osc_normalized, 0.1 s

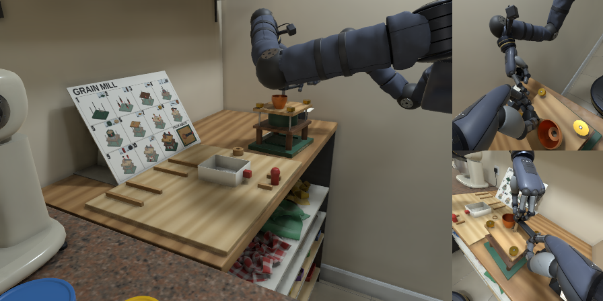R 530 -71 1093, -22 26 -94, 77 64 0, 0, tips 32 78 95, 29 108 122, 5 40 64, -10 37 59, -22 37 54. L 570 65 1136, 0 0 -100, 1 100 0, 16, tips 19 -31 124, 23 -59 125, 5 -66 125, -10 -43 56, -22 -42 51. Camera -155 956 1308, 71 -61 -35, -65 -76 -1

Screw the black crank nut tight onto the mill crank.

[0.000, 0.000, 0.000, 0.000, 0.000, 0.000, 1.00, 0.000, 0.000, 0.000, -0.005, 0.006, -0.002, 0.000, 0.000, 0.000, 0.000, 0.000, 0.000, 0.000, 0.000, 0.000, 0.000, 0.000, 0.000, 0.000, 0.000, 0.000, 0.99, -0.010, 0.008, 0.005, 0.000, 0.000, 0.000, 0.000, 0.000, 0.000, 0.000, 0.000, 0.000, 0.000, 0.000, 0.000]
